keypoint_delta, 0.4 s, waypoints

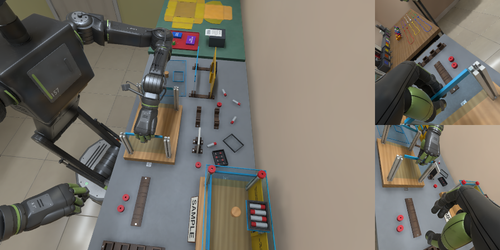R -296 580 122, 6 100 6, 74 -9 67, 32, tips 16 23 124, 24 71 126, 6 70 125, -10 40 66, -21 39 60. L -155 699 398, -4 100 -6, 25 7 96, 0, tips 15 -36 123, 23 -50 124, 4 -47 124, -10 -43 56, -22 -42 51. Base. Camera 892, 2 83 55, 100 -3 0

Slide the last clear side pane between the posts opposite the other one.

R500500500496500497503499503t500499500m500501500r500500499l500500500 L501522501500500499500500499t497483493i498507498m501511493r500500500l501501501 B500500500
